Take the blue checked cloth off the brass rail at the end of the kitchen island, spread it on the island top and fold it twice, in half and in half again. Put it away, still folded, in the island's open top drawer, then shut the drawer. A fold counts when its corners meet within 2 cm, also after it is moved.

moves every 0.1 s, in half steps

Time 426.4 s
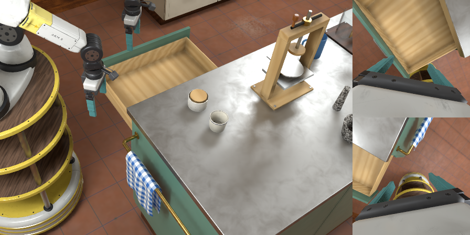C550 R441793512500600500480500402110e369675498 L468796608500600500481500402110e393680603

R497500499500500500460 L497498499
R502518499504506494460
R506550500512516487460
R511584500518524481500
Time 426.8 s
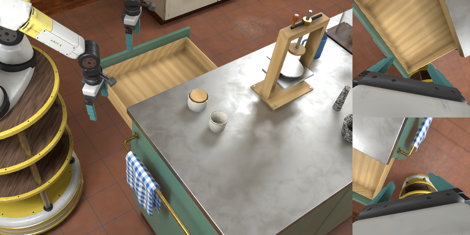C550 R442800512506600506473507404104e370675497 L468796608500600500481500402110e393680603

R517610500522532473500
R520624497516536469460
R521628494507536468468
R521630494497534469500
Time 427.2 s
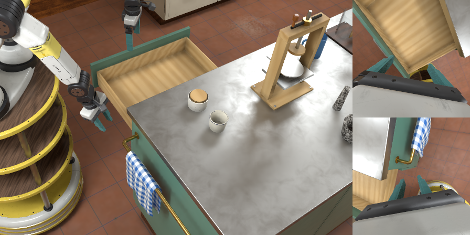C550 R447827511529595510453524415040e384683496 L468796607500600500481500402110e393680603

R518630491487530471500
R517626489477524472500
R518622485468520471500
R520622484461518469500e592658660
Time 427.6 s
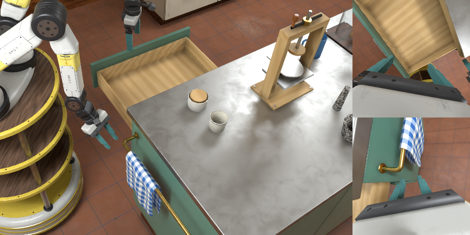C550 R451855509548587487443519420040e408704520 L468796608500600500481500402110e393680603

R519620482452516468500e576684640
R517616481448518468500e554698619
R513606483447520466500e521708622
R512596485449520465500
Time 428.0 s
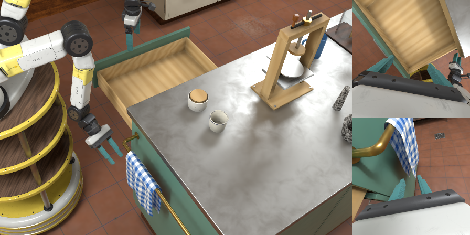C550 R455879505561562451435504424040e420745547 L468796608500600500481500402110e393680603

R510586488453520464500
R510570481464518471500
R516548475479510482500
R520524478493504492500
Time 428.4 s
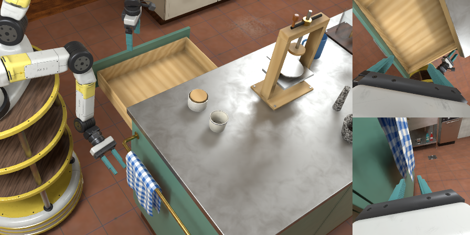C550 R459893500564537433428500431040e414779560 L468796608500600500481500402110e393680603

R509508488
R501502497
hold
hold
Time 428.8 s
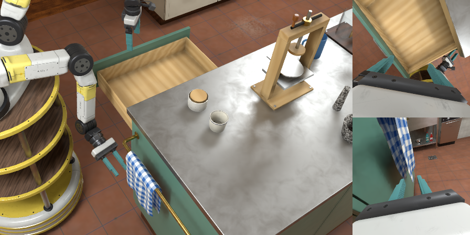C550 R460893499564537433427500431040e415781559 L468796608500600500481500402110e393680603

R517508481
R535518462
R541522453
R539522456
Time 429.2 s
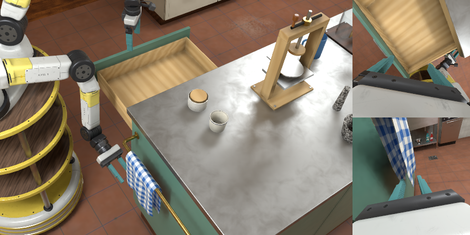C550 R467897492564537433427500431040e417785553 L468796608500600500481500402110e393680603

R535520462
R529516468
R515508482
R502502495500500500500
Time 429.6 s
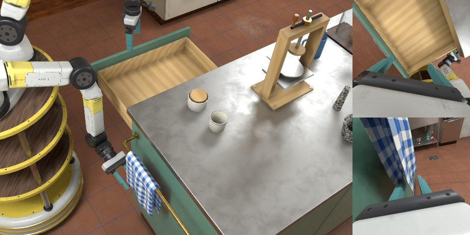C550 R472900486564537433427500431040e418789548 L468796608500600500481500402110e393680603

hold
R497498499500500500460
R499498498
hold
hold
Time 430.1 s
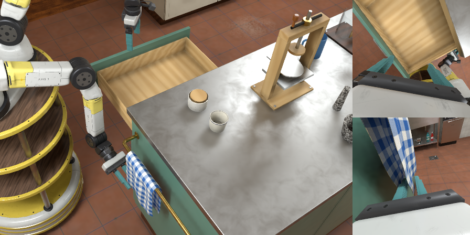C550 R472900486564537433427500431014e418789548 L468796608500600500481500402110e393680603

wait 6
R497498499
hold
hold
hold
hold
R484476486499496504500
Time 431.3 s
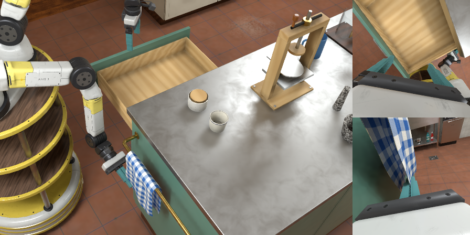C550 R472900486564537433427500431002e418789548 L468796608500600500481500402110e393680603

R470452475498492511500
R459434464497488516500
R452422456496486518500
R449414453495486521500
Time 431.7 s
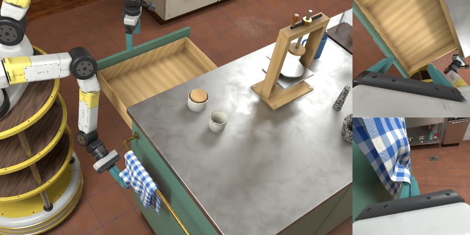C550 R464887479565543438434491425002e421774549 L468796608500600500481500402110e393680603

R451410454493486522500
R461402457494486519500
R471396462493488517500
R484388468493490515500
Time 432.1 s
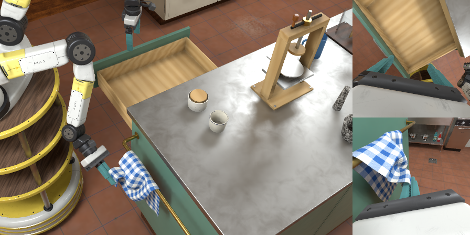C550 R456866470564551443445479419002e422752546 L468796608500600500481500402110e393680603

R495382474492490513500
R506380481492490513500
R514380486493492511500 L497500492501502497460
R517380488493492511500e443380495 L497504467499510485460
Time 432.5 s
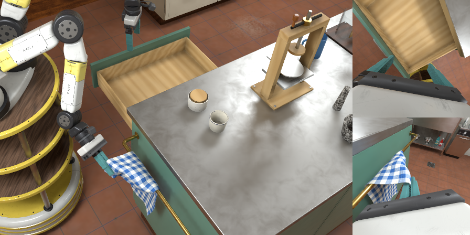C550 R457840466563554445454469417002e414724543 L468796607500600500480500402110e393680603

R517378488493492511500 L496510436496518472460
R519378489491492510500 L494516402496526459460
R522380490491490510500 L494522379493532451468
R523388494492490507500 L493528369489534451500
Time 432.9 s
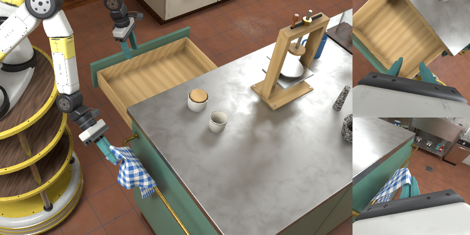C550 R461814464562556446462461416002e398700541 L467800588527596494463505407050e383675600

R522394496492488507500 L490532367487534452500
R522400496489488506500 L489536364482530456500
R524404496489488506500 L487540364479528461500
R527406499489486506500 L486546367476526464500
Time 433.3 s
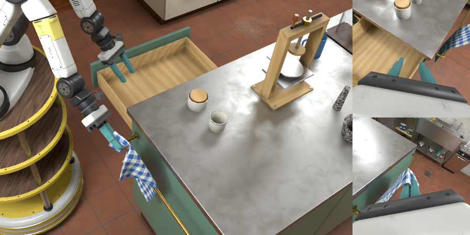C550 R466792463564556448473454416002e382686540 L465808559553581474445509417050e389677595

R526406501489484504500 L485550369473524467500
R527406503489484504500 L483554372471520472500
R527406503489484504500 L482556375469518473500
R526408501491486503500 L485560376467514474500
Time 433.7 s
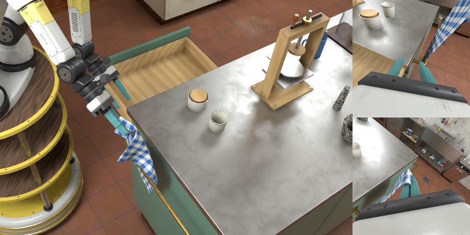C550 R472772464568555452485446417002e370679537 L462819531563560450434506425050e414693587

R524412502491486503500 L484562378464512472500
R520428501491488503500 L486562384464508472500
R513448500492492503500 L488560398468506476500
R506472500 L504546422477504483500
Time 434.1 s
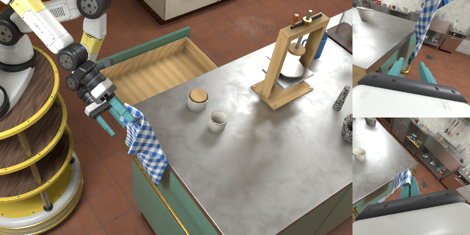C550 R477756464570555454494441420002e363675534 L459832507568533434430501429050e436728573

R500490500500498500500 L516528450
L514512474497500497500
hold
L500502500
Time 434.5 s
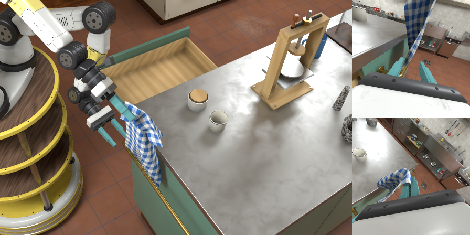C550 R477755464571555455494441420002e362675533 L462836500568527432430500429050e439736569

hold
hold
hold
R497498503
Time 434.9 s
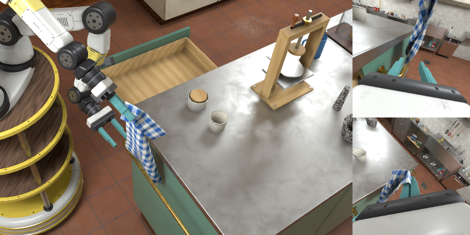C550 R477755464571555455494441420002e363675533 L462836500568528432430500429050e439736569

hold
hold
hold
hold
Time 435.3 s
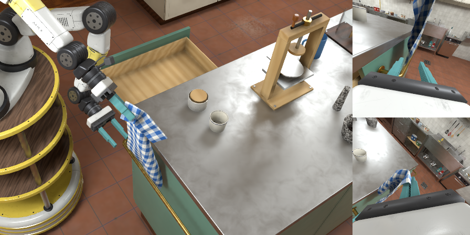C550 R477755464571555455494441420002e363675534 L462836500568528432430500429050e439736569

hold
hold
hold
hold
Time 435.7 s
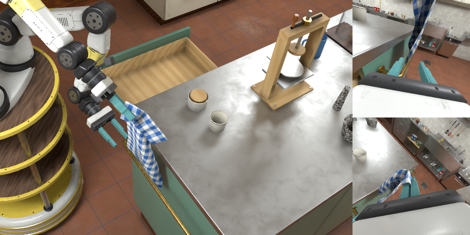C550 R477755464571555455494441420002e363675534 L462836500568528432430500429050e439736569

hold
hold
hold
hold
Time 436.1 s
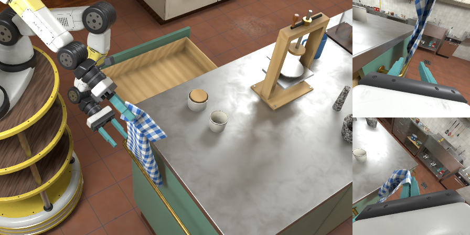C550 R477755464571555455494441420002e363675534 L462836500568528432430500429050e439736569

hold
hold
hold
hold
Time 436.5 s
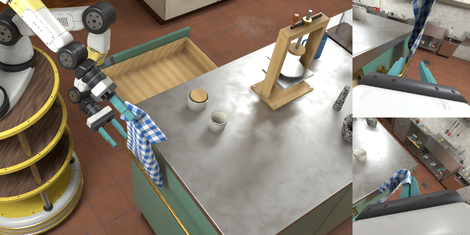C550 R477755464571555455494441420002e363675534 L462836500568528432430500429050e439736569

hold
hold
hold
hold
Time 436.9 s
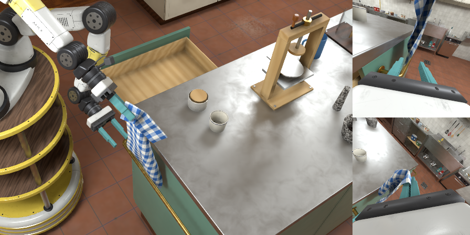C550 R477755464571555455494441420002e363675534 L462836500568528432430500429050e439736569

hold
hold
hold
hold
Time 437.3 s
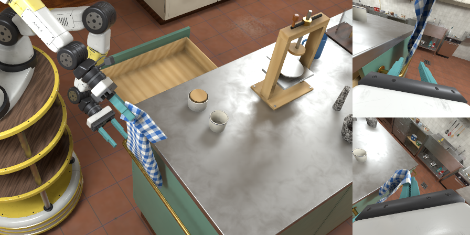C550 R477755464571555455494441420002e363675534 L462836500568528432430500429050e439736569

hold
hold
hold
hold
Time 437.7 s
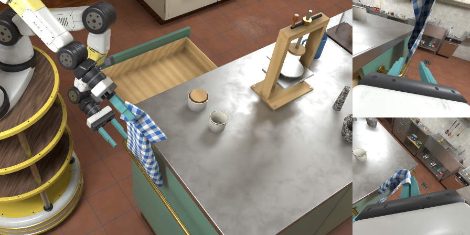C550 R477755464571555455494441420002e363675534 L462836500568528432430500429050e439736569

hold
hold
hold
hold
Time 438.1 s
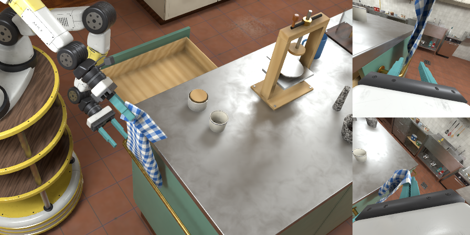C550 R477755464571555455494441420002e363675534 L462836500568528432430500429050e439736569

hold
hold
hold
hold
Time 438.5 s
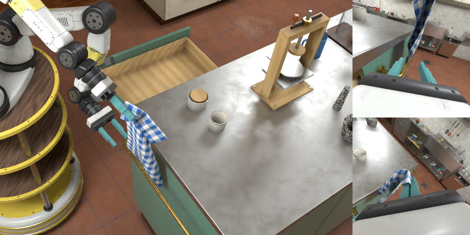C550 R477755464571555455494441420002e363675534 L462836500568528432430500429050e439736569

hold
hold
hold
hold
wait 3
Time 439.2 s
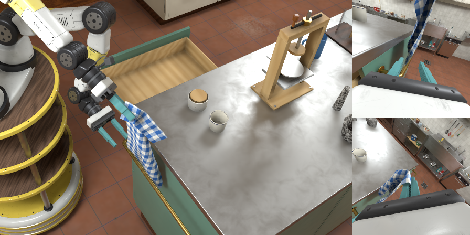C550 R477755464571555455494441420002e363675534 L462836500568528432430500429050e439736569

L521506488
L542512474
L547516464
L543516461
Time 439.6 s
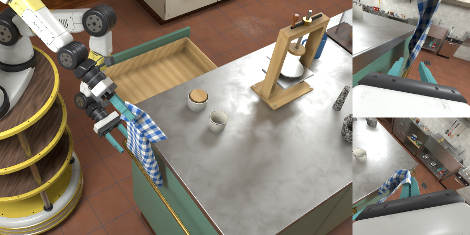C550 R477755464571555455494441420002e363675534 L470839494568527432430500429050e439738567

L536514464
L528510471
L515504484
L504500494
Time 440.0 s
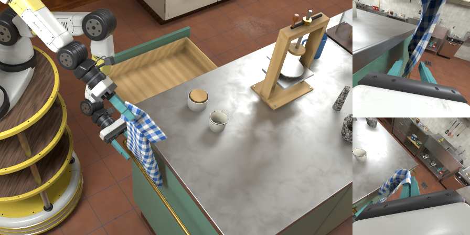C550 R477755464571555455494441420002e362675534 L476841488568527432430500429050e439740564

hold
L498500501500500500460
L499500503500500500460
L499498503500500500460
hold
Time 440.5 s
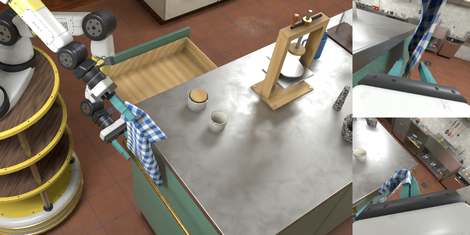C550 R477755464571555455494441420002e362675534 L476841488568528432430500429038e439741564

L498498501500500500462
hold
hold
hold
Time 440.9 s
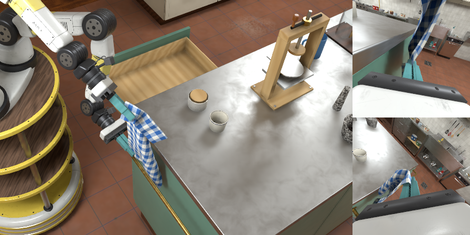C550 R477755464571555455494441420002e362675534 L476841488568528432430500429002e439740564

hold
hold
hold
hold
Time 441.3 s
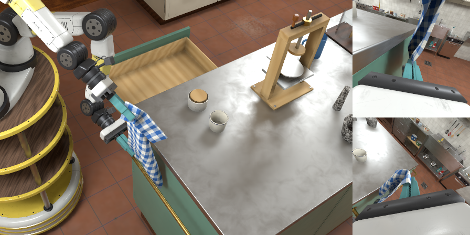C550 R477755464571555455494441420002e362675534 L476841488568528432430500429002e439740564

L496498499
hold
hold
hold
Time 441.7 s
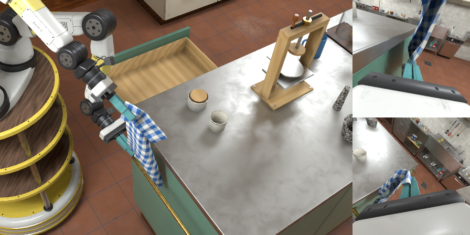C550 R477755464571555455494441420002e362675534 L476841488568527432430500429002e439740564

hold
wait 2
R513492483493494498500 L496472501508500499500
R528486460488486496500 L495440504516502498500
R538480441483480495500 L495412504522502496500
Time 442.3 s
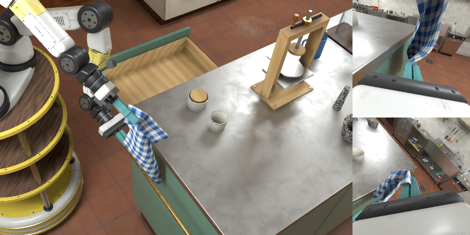C550 R482754458574551456499436423002e365674529 L475833489568532434429506430002e436732564

R546476432479476495500 L496396506526502495500
R553472428476474494500 L495388510530500495500
R553474430476472494500 L497386516532498495500
R553480440478470493500 L499384526534494494500
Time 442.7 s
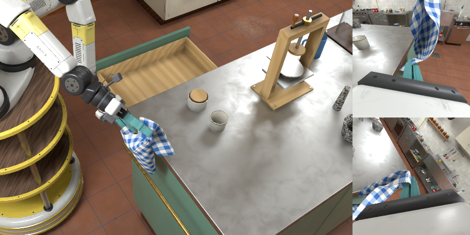C550 R494749443583541463510424436002e370675508 L475809492570543443430525433002e419702564

R553486453478470491500 L501386538538490493500
R555496469476468492500 L505384556543484491500
R556506484476466492500e556538454 L510384569547478489500
R551514494478466491500 L510388575545472490500
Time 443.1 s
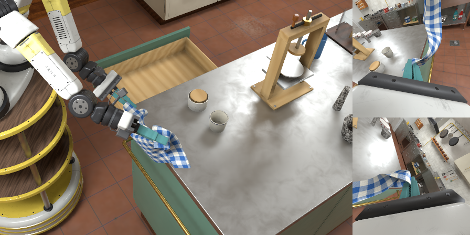C550 R506749437592531478518413454002e379680494 L476784504579552468441550437002e390679565

R548518504480468490500 L509396578545470488500
R546520509482468492500 L510404579545470488500
R547522513480468492500 L512414581546470487500
R545526520480468492500 L514436580548470487500
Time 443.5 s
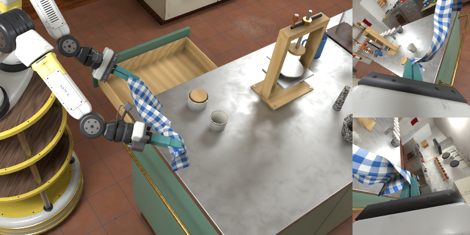C550 R517754438597524497522407472002e390689487 L478764520586550502458574447002e372672565

R545528524480470490500 L515462577548468487500
R545528530480470490500 L516488575548468487500
R545530535480470490500 L517506570548468487500
R542532540480468492500 L519518565548470487500
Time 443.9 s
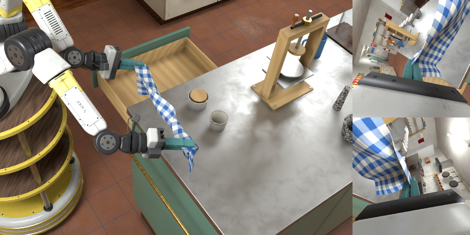C550 R527761445597519517520403491002e401701482 L482763536586536537475592468002e374676554

R540532541480470492500 L518522562546472486500e550558409
R534526535485476493500 L512520551536476489500
R522518526487482494500 L507516538527482492500
R510506516492490496500 L504508522515490495500
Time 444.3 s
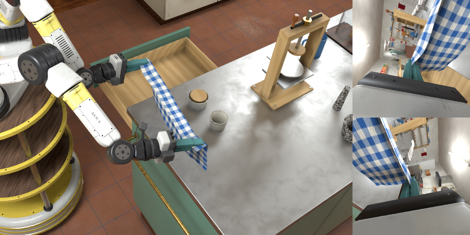C550 R534767451594517531517402505002e408712479 L485767545580518557485598489002e383686539

hold
hold
hold
R499498503
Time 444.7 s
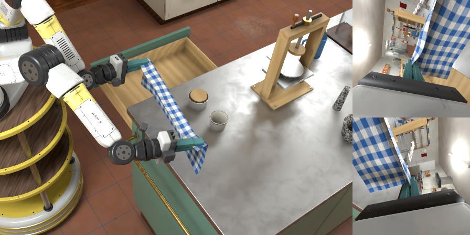C550 R534767451594517531516401505002e409713479 L485767545580517557486598490002e384687537

hold
hold
L498498505
R499496503
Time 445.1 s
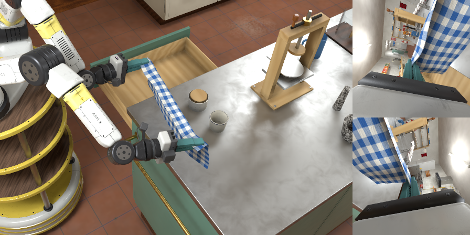C550 R534767451594517531516401505002e409713479 L485767545580517557486598490002e384687537

hold
R499498503
hold
hold
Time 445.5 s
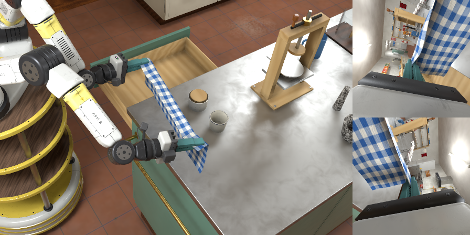C550 R534767451594517531516402505002e409713479 L485767545580517557486598490002e383687538

hold
hold
hold
hold
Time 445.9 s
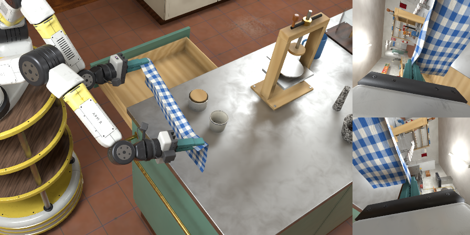C550 R534767451594517531516401505002e409713479 L485767545580517557486598490002e383687537

hold
hold
hold
hold
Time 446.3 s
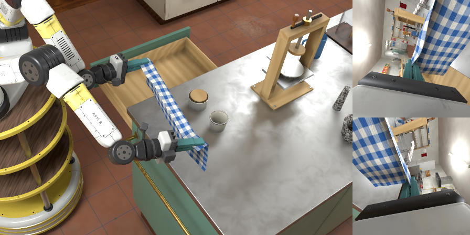C550 R534767451594517531516401505002e409713479 L485767545580517557486598490002e383687537

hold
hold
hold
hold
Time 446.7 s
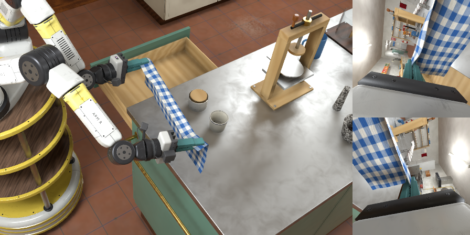C550 R534767451594517531516402505002e409713479 L485767545580517557486598490002e383687537

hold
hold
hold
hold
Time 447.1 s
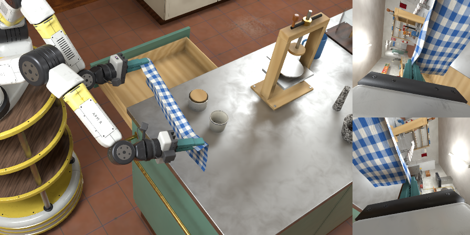C550 R534767451594517531516402505002e409713479 L485767545580517557486598490002e383687537

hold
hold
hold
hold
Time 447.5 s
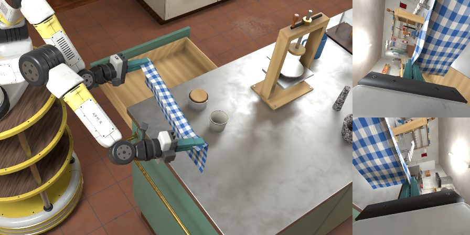C550 R534767451594517531516402505002e409713479 L485767545580517557486598490002e383687537

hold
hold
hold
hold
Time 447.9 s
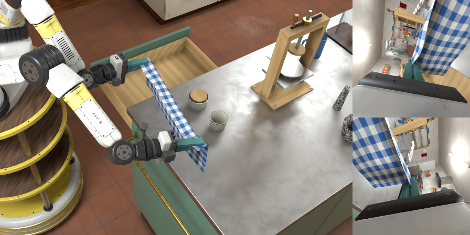C550 R534767451594517531516402505002e409713479 L485767545580517557486598490002e383687537

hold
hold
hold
R521500516499500498500 L523502515502500499500
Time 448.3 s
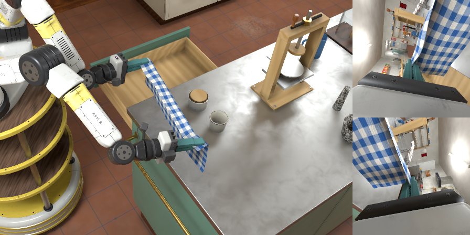C550 R535767451594517531516401505002e409713479 L486767545580517557486599490002e383687537

R548504532501500496500 L547506530503500497500
R576510545502500495500 L571510544504500494500
R589510551502500493500 L586510550504500494500
R597512556501500491500 L594512553504500494500
